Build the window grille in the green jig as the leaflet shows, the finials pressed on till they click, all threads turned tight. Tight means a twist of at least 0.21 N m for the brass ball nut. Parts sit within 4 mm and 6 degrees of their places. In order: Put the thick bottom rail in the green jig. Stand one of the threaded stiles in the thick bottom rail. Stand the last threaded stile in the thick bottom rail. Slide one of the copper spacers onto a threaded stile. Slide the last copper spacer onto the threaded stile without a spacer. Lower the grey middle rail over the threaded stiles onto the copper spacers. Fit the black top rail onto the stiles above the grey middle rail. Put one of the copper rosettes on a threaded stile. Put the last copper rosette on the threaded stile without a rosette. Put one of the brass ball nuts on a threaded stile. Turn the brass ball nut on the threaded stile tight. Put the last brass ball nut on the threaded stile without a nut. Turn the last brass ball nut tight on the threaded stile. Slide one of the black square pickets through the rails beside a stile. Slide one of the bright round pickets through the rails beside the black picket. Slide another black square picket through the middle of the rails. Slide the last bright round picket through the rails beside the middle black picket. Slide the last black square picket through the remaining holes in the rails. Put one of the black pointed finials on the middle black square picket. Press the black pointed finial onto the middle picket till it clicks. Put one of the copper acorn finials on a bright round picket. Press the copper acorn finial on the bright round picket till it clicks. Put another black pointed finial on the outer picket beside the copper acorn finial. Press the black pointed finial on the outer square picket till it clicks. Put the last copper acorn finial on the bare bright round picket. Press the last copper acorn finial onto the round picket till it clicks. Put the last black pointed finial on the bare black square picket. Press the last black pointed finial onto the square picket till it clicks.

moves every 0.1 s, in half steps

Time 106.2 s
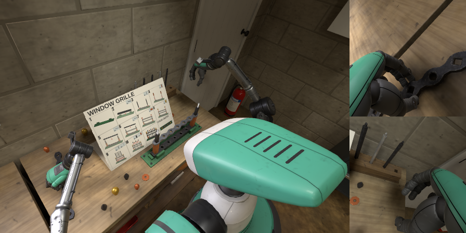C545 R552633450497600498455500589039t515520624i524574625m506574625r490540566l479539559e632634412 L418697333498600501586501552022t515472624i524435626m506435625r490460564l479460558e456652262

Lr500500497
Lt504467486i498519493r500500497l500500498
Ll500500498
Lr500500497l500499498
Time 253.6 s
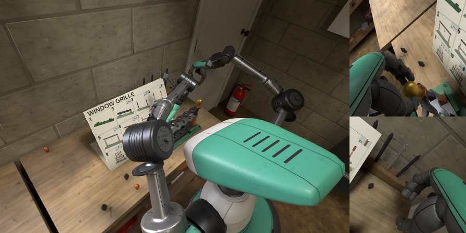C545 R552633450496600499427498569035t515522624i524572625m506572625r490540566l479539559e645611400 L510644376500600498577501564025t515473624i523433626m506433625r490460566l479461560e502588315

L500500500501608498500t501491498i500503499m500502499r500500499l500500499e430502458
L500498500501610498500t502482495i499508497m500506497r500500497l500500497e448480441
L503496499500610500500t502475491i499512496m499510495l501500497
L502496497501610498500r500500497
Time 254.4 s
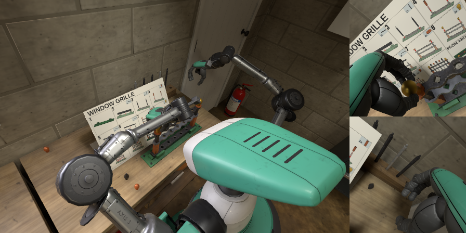C545 R552633450496600499427498569035t515522624i524572625m506572625r490540566l479539559e645611400 L510645375500600498563499422019t516469624i523435625m506434625r491460560l479461555e472595290

L498494499502610497500t500482494i499510497m500509497r499500497l500499498
L498494499502610497500t500484495i499509497m500508497l500499498
L500494500501610498500t499486496i499508498r500499498l500499498e461572479
L499494502501610498500t499487496i499507498m500507498
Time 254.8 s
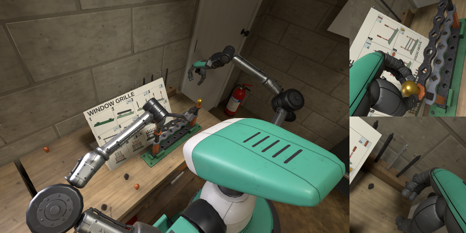C545 R552633450496600499427498569035t515522624i524572625m506572625r490540566l479539559e645611400 L510646375499600498488498401020t516470624i524435625m506434625r490460558l479459552e461609282

L499494502501610498500t499488496i499506498m500506498l500499499e486562524
L499494502502610497500t499488497r499499499l500499499
L500494500501612498500t499489497i499505498
L502496501499612497500t499488497r499499499e524534579
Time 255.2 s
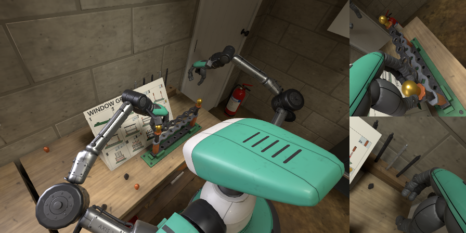C545 R552633450496600499427498569035t515522624i524572625m506572625r490540566l479539559e645611400 L509645375499600499421499439021t516470624i524435625m506434625r490458556l478458551e460622290

L503496499499612497500r500498499
L506494499498612499500t499487496i499507498e551500589
L506496499500612500500m500507497
L506494499500608500500e569482584
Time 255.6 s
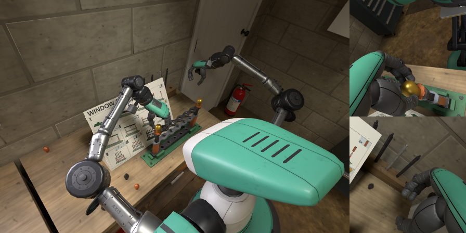C545 R552633450496600499427498569035t515522624i524572625m506572625r490540566l479539559e645611400 L509645376500600500401500514021t515470624i524435625m506434625r490457556l478458551e469624308

L506496499498590499500e561470563
L506496499499572502500t500486496e554446541
L506496499499562502500i498507498m499507497e557412523
L504494498499548502500t500485495i498508498m499508497e555412511
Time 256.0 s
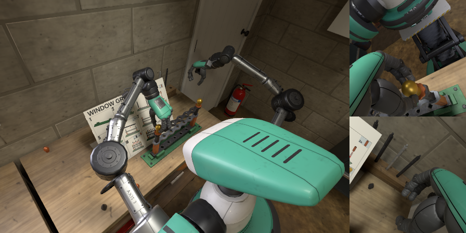C545 R552633450496600499427498569035t515522624i524572625m506572625r490540566l479539559e645611400 L510645376501600499424501565020t516470624i524435625m506434625r490457556l478458551e480614317

L501494498
L501494498499506502500t499484495
hold
Lt499485495
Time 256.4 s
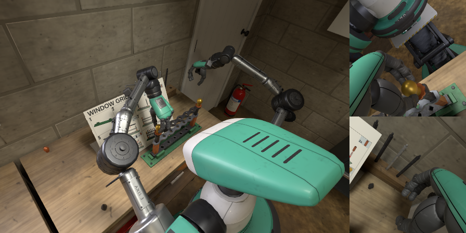C545 R552633450496600499427498569035t515522624i524572625m506572625r490540566l479539559e645611400 L509645376501600499431501572020t516469624i523435625m506435625r490457556l478458551e484608317

L501494498499476502500t500492498i500504499m500504499e488492485
L501496498499434502500t501500500i500499500m500501500
L499496497499402502500t500501500m500499500e428514435
L499496497500390500500t500501500i499498500m500498500e417532423
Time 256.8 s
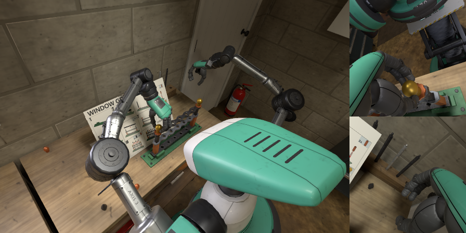C545 R552633450496600499427498569035t515522624i524572625m506572625r490540566l479539559e645611400 L510645376499600499408500540023t516472624i524433625m506434625r490457556l478458551e476608310

Re499504502 L498496499500388500500t500501500i500498500m500498500e426532417
L498498499500390500500m500498500
L501494498502390501500i500499500m500499500
L502500497500388500500m500500499e478458406
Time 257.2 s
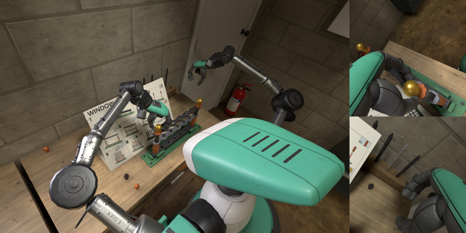C545 R552633450496600499427498569035t515522624i524572625m506572625r490540566l479539559e645611400 L509645376499600499407499462027t515473624i524431625m506431625r490457556l478458551e464610292

L502500497500388500500
L501500498502390501500t501500499m500501500e520422427
L503500499501392503500i500501500
L503500499499394502500e565396464
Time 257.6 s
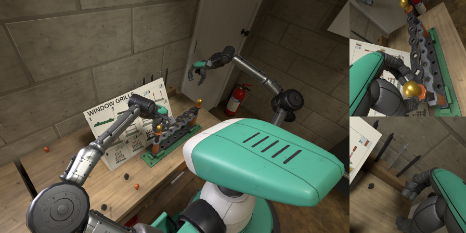C545 R552633450496600499427498569035t515522624i524572625m506572625r490540566l479539559e645611400 L510645375500600498463498407027t516474624i523431625m506432625r490457556l478458551e467595277

L503500499499394502500t501499500
L501500498501394503500e583416505
L500502500501392503500t500499500e559456534
L497502501498390503500e535490562
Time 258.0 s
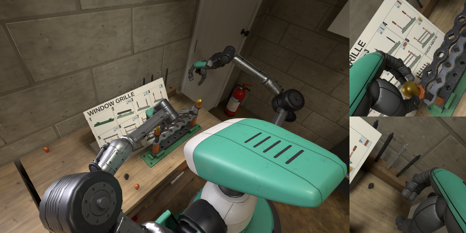C545 R552633450496600499427498569035t515522624i524572625m506572625r490540566l479539559e645611400 L510645375501600499537499407026t516473624i524432625m506432625r490457556l478458551e482579278

L498500503498390503500e523512585
L499500502498388503500e515530599
L502498501498388503500e523534602
L502500501498388503500
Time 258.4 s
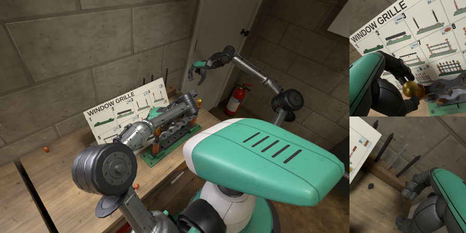C545 R552633450496600499427498569035t515522624i524572625m506572625r490540566l479539559e645611400 L510645375501600499588499453026t516473624i524432625m506432625r490457556l478458551e486584296

L502500501498388503500
L502500501498388503500e545530576
L500500500497388501500
L498502499497390501500e558516553
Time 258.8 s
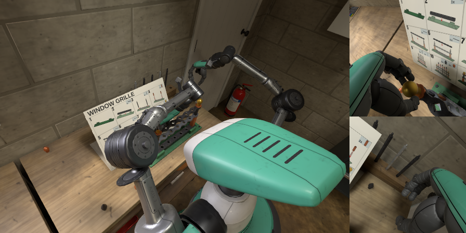C545 R552633450496600499427498569035t515522624i524572625m506572625r490540566l479539559e645611400 L510644376500600500592500540027t516473624i524432625m506432625r490457556l478458551e496589312

L498500499499406502500e573490532
L502496501501448503500
L500496500500484500500
hold
